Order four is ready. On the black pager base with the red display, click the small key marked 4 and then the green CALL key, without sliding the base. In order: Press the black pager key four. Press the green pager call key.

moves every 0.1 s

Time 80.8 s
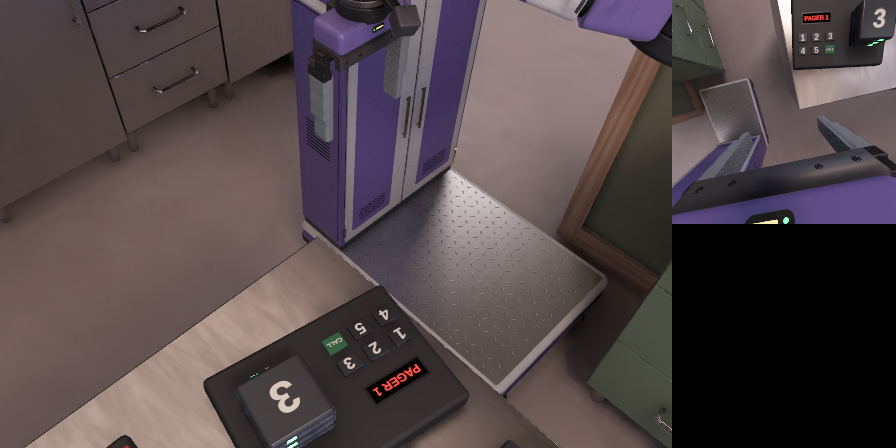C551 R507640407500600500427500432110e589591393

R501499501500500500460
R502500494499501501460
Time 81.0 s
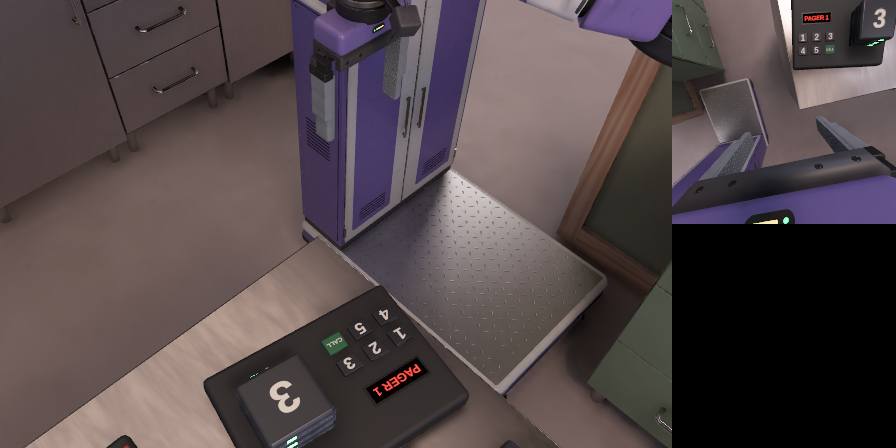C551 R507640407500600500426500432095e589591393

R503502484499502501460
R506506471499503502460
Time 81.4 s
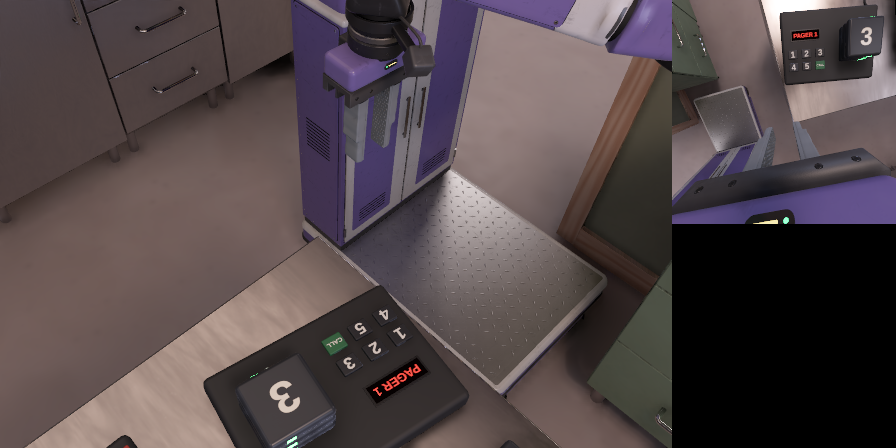C551 R510644392497600498424497436021e594593389

R509518452498504502468
R509522454498504503500
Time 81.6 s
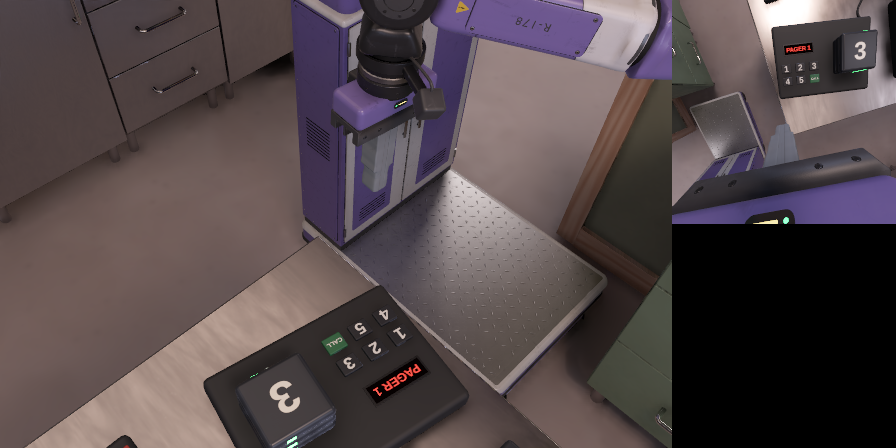C551 R512648381496600497422495438000e598595387

R509526457498503503500
R508532461498503502500
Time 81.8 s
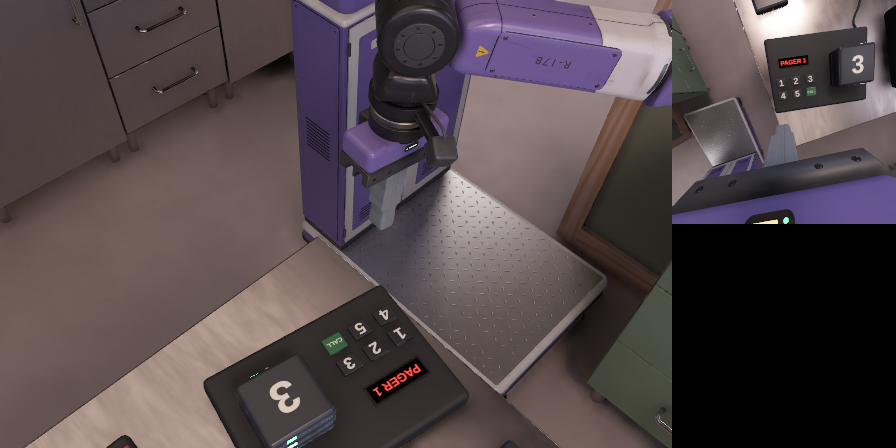C551 R514655372494600496420492440000e601599385

R506536467498503502500
R504538476498503502500
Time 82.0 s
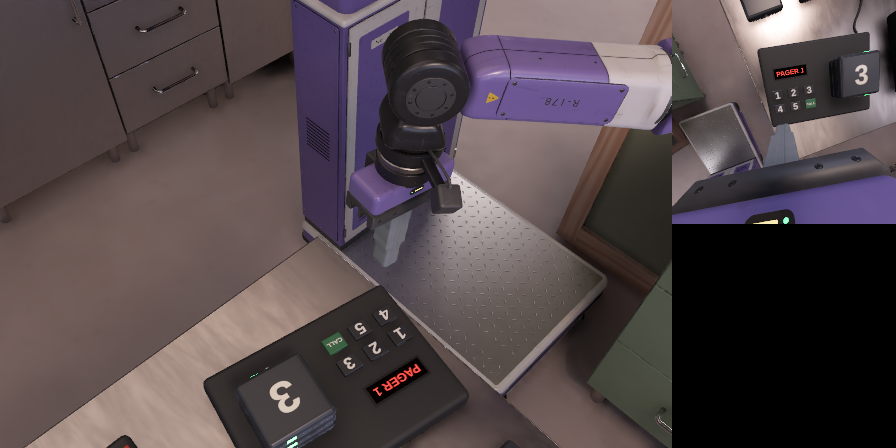C551 R515664365492600495419491442000e603603384

R503536486498503503500
R501528494498504503500
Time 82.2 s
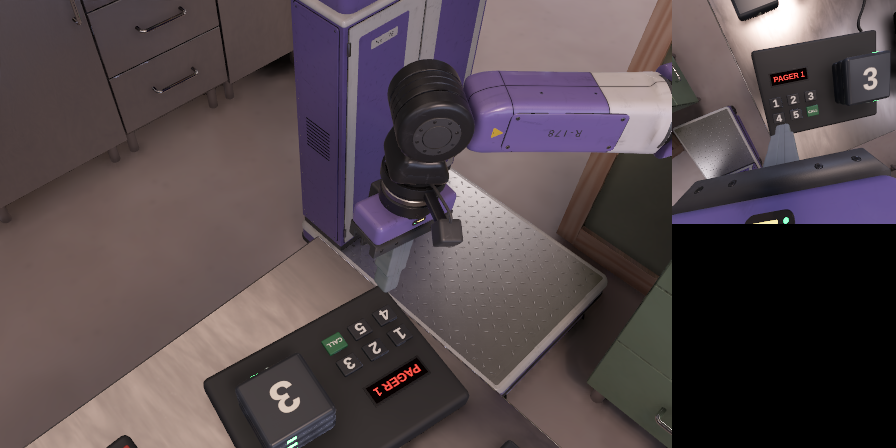C551 R516672362490599494418489444000e605608383

R500517498498504502500
R500509500498502502500
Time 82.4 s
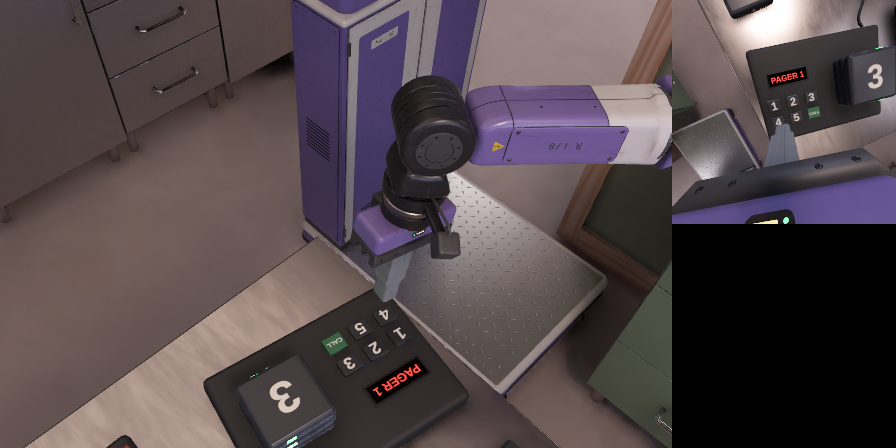C551 R515675362489599493416487447000e607611382

hold
R501499501500500500500
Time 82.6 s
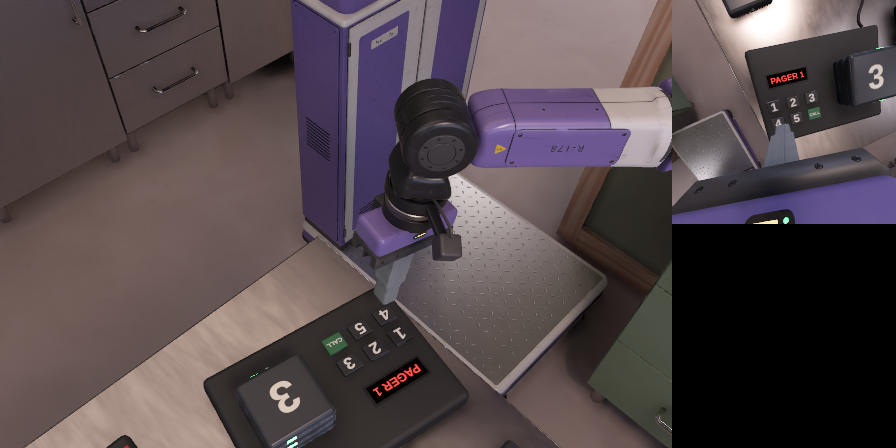C551 R516676362488599492416486447000e608612382

hold
hold
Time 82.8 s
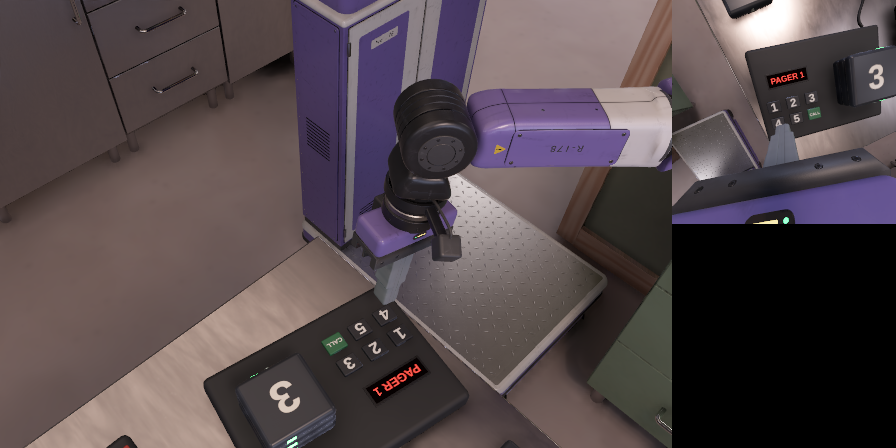C551 R516676361488599493416486447000e608611382

R500501502
R500506502
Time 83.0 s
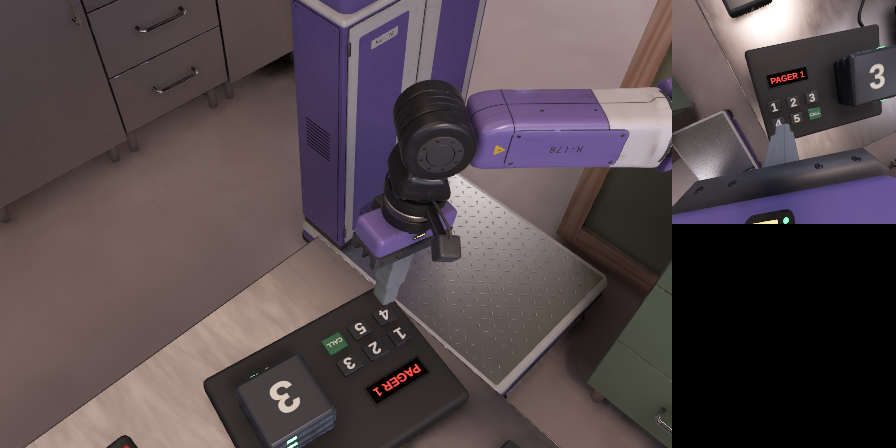C551 R516677362488599493416486447000e608612382

R501513502
R501519502
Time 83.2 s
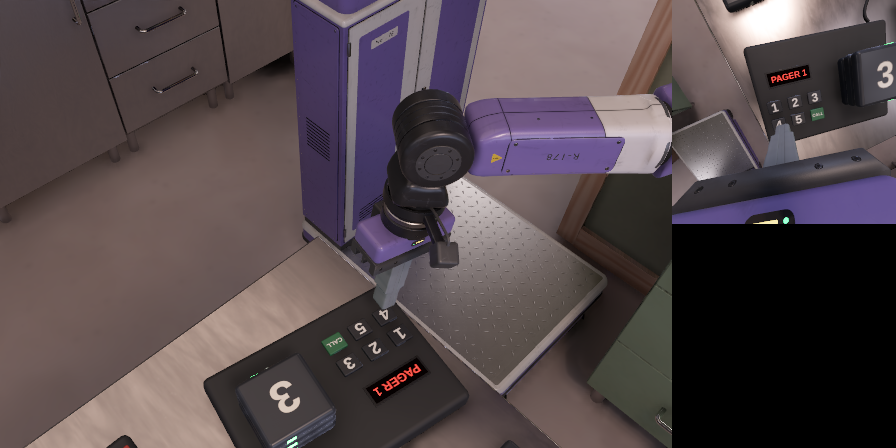C551 R516680362488599493416486447000e608613382

R501520501
R501518501e501515501
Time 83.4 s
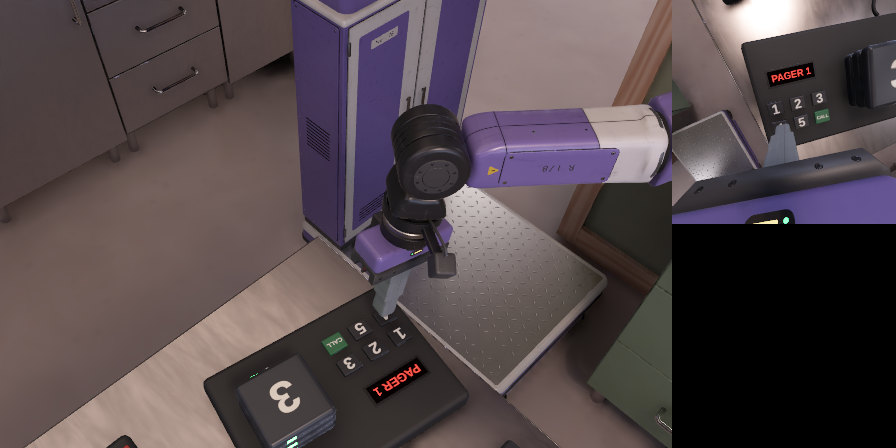C551 R516685362488599493416486447000e608616382

R501514501e500512500
R500511501
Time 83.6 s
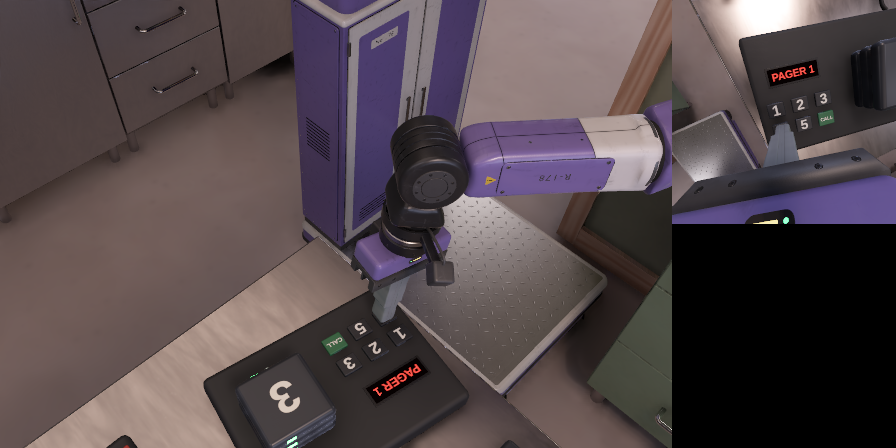C551 R516689362488599493416486447000e608619382

R501506501
R500502501
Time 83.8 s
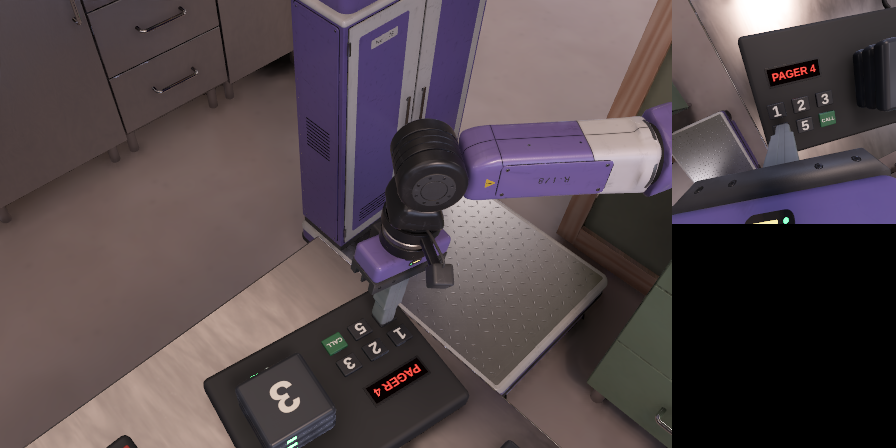C551 R516689362488599493416486447000e608619382

hold
hold
R500495501
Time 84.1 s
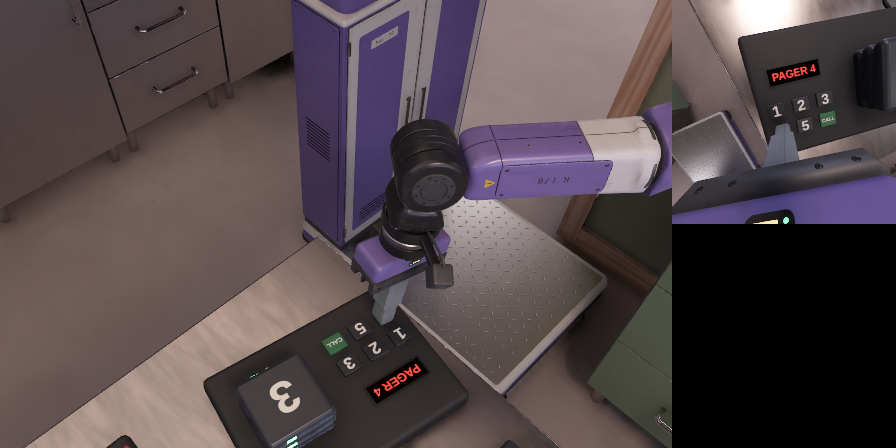C551 R516689362488599493416486447000e608619382

R499488500
R493484496
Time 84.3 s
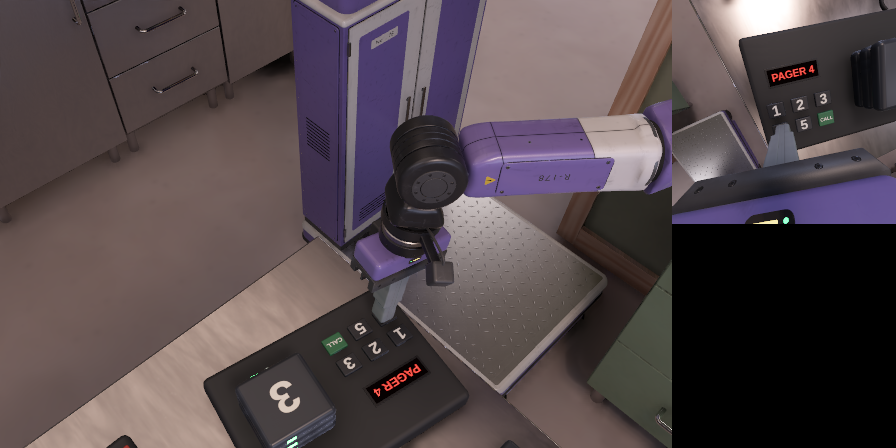C551 R515687362488599493416486447000e607618382

R486484492
R476489487
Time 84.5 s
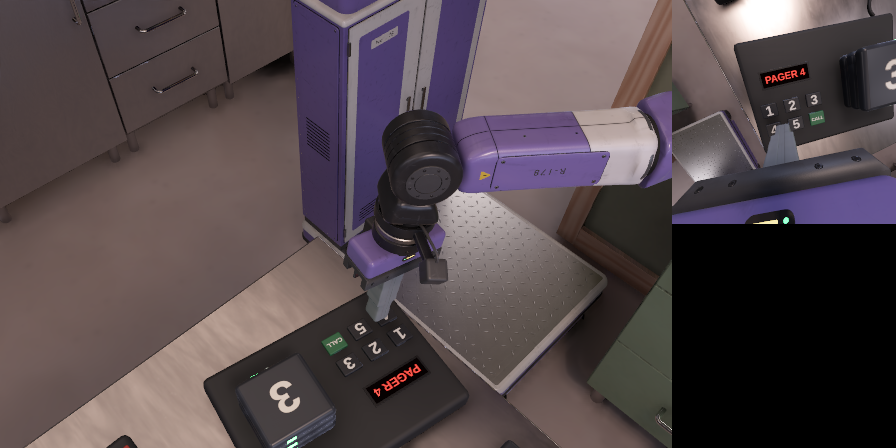C551 R512684360488599493416486447000e604616383

R470494482
R471500483
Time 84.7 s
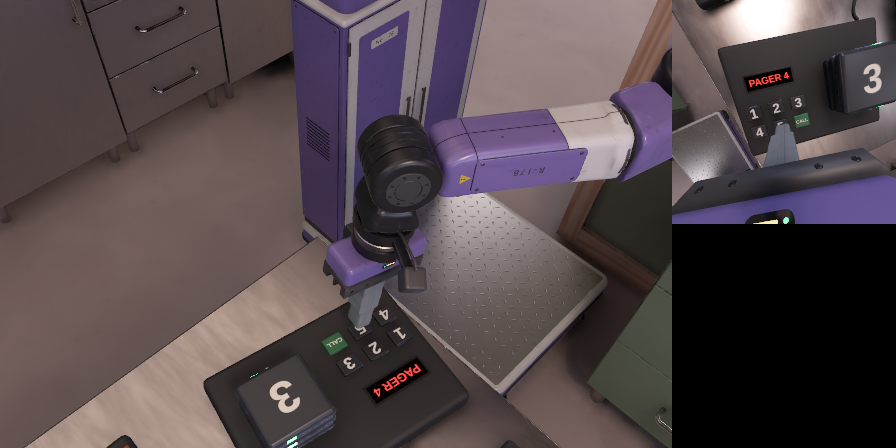C551 R506683356489599493416487447000e595616387

R477505486
R486509492
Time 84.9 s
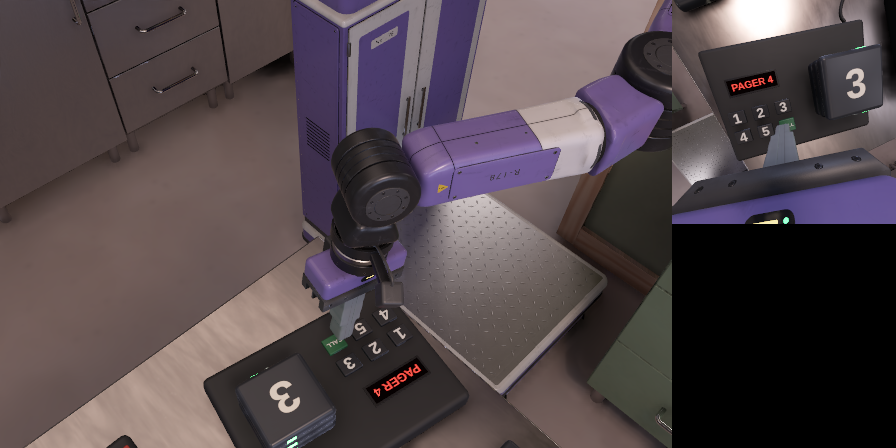C551 R501684352489599493416487447000e586616392

R494511497
R498511499
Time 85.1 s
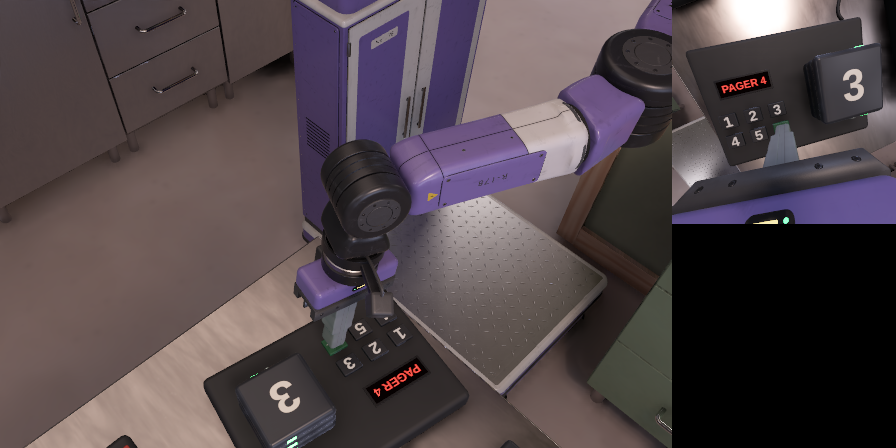C551 R499687352489599493416487447000e584617393

R500509500
R501505501
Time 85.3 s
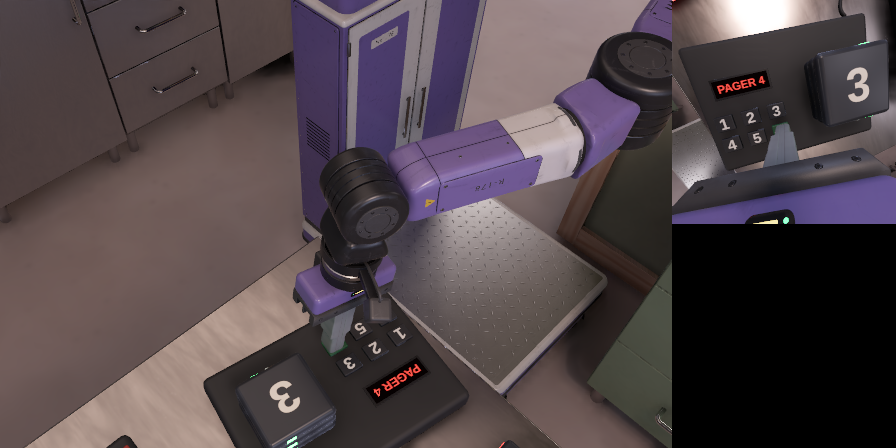C551 R499689351488599493416486447000e583618394

hold
hold
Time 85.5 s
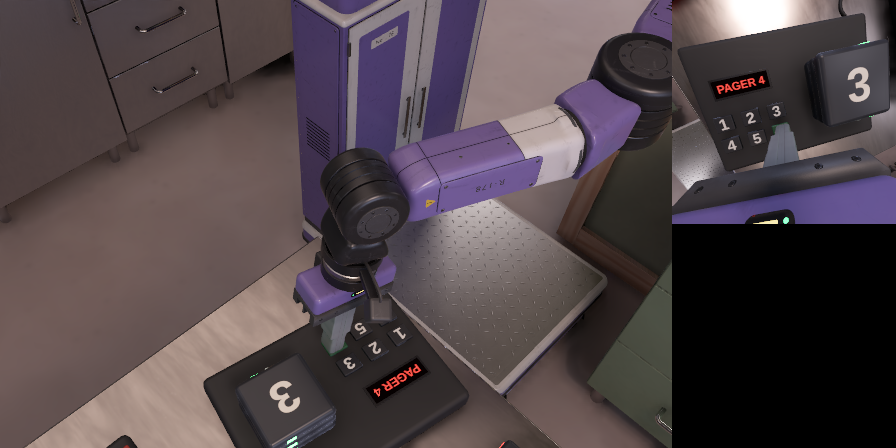C551 R499689351488599493416486447000e584618393

R501491501
R501478501500500500540
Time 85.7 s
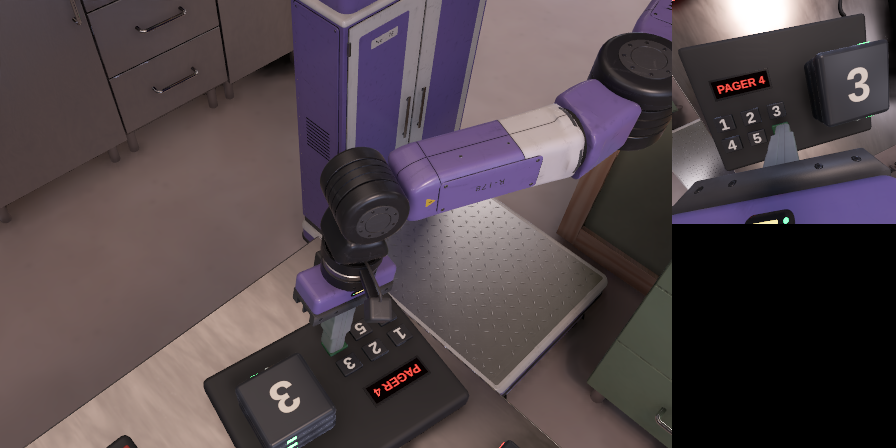C551 R499688351488599493416486447000e584618393

R501461502500500500540
R501450506500500500540
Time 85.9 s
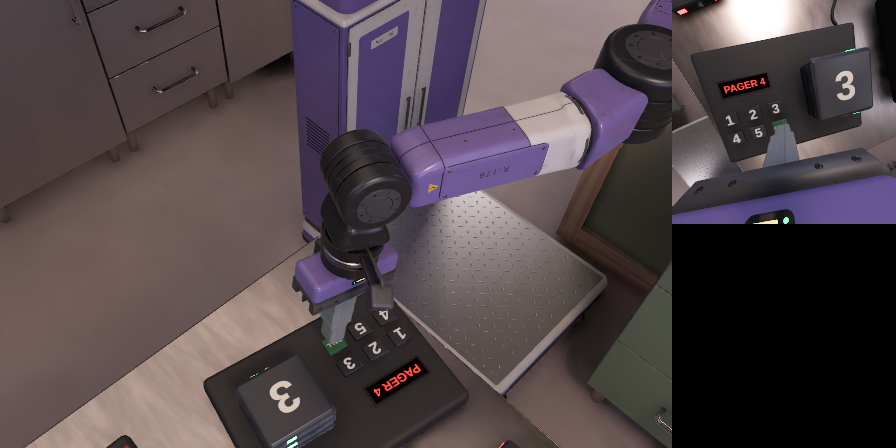C551 R499680352488599493416486447008e584614393

R502448513500500500540
R503453518500500500540
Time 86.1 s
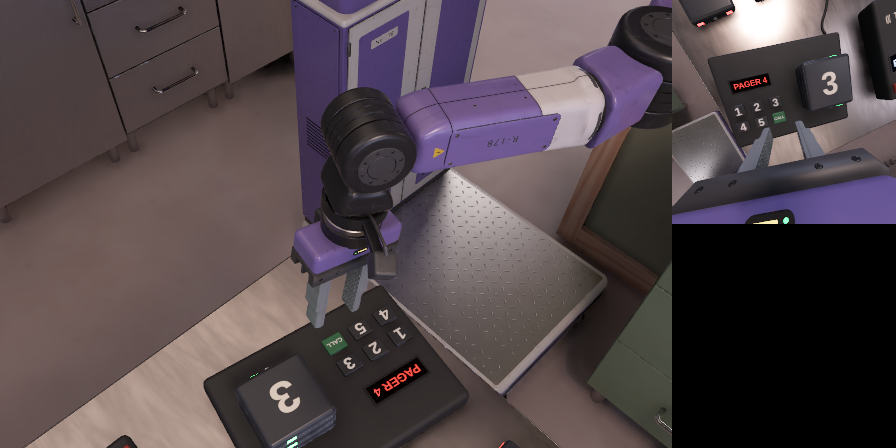C551 R499669354488599493416486447048e586608392

R504466521500500500540
R504479520500500500540
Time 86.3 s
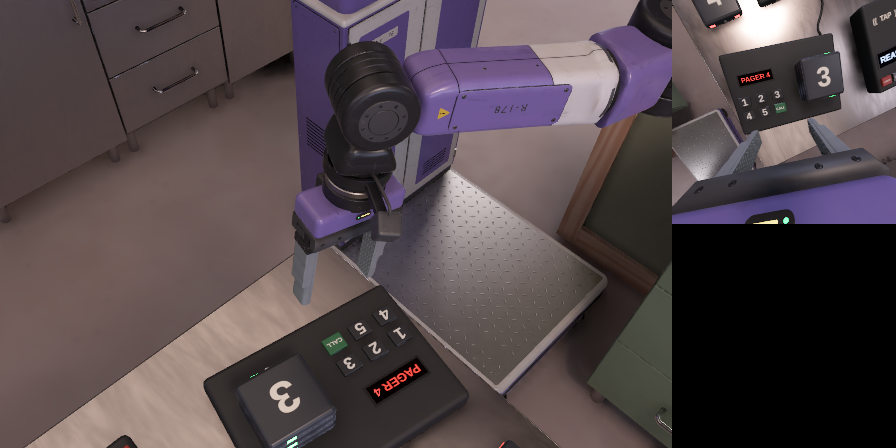C551 R500661358488599492416486447088e588603391

R502489512500500500522
hold
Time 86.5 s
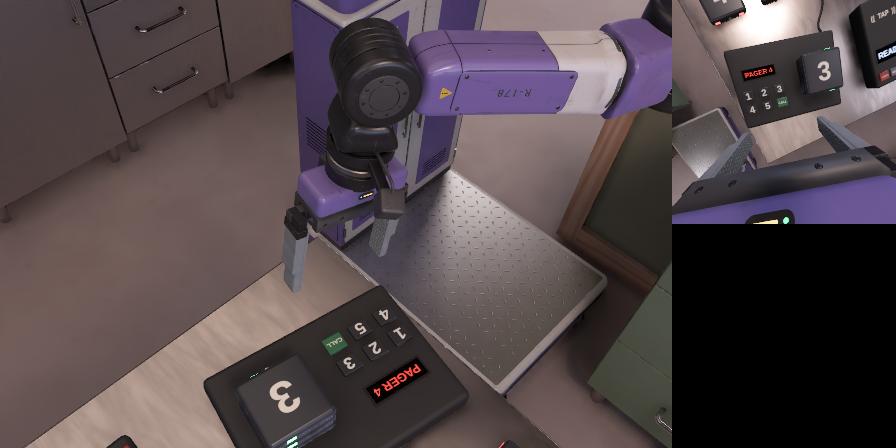C551 R500659361488599492416486447110e589602390

R501499501
hold
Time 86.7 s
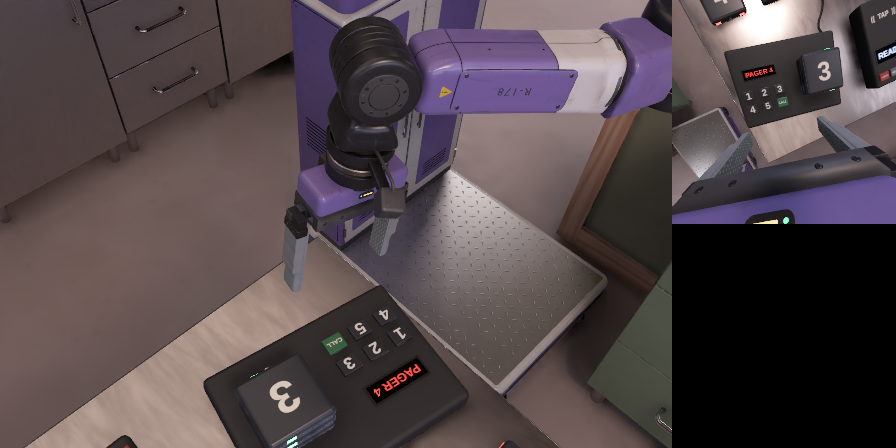C551 R500659361488599492416486447110e589602390

hold
hold
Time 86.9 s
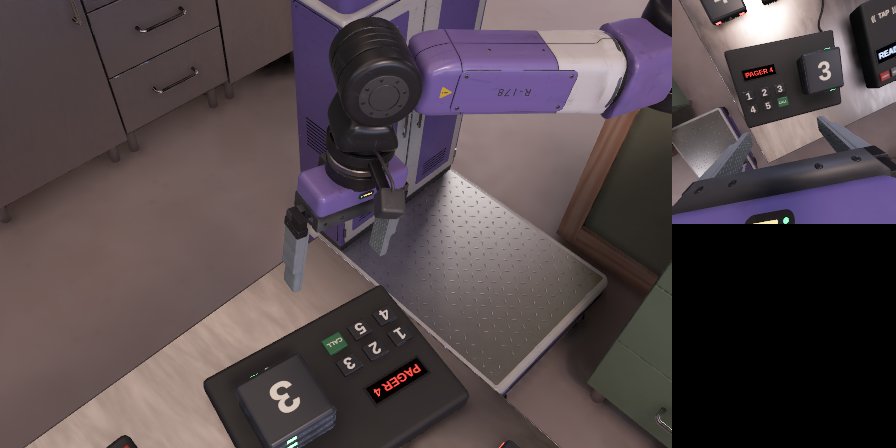C551 R500659361488599492416486447110e589602390

hold
hold
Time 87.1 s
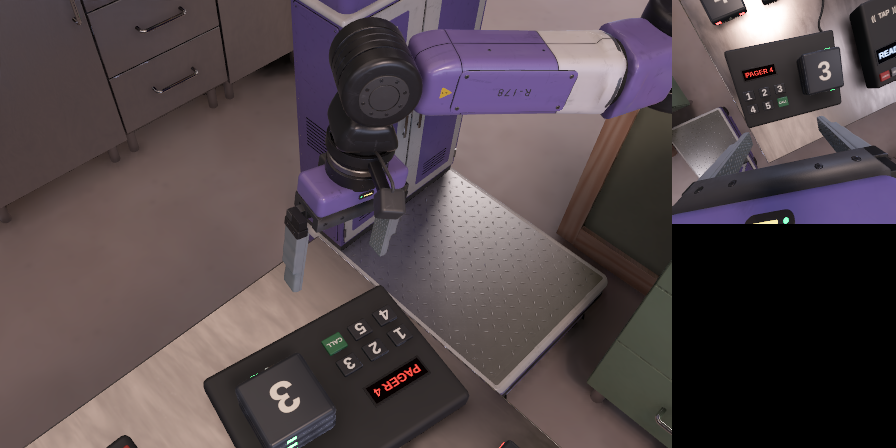C551 R500659361488599492416486447110e589602390

hold
hold
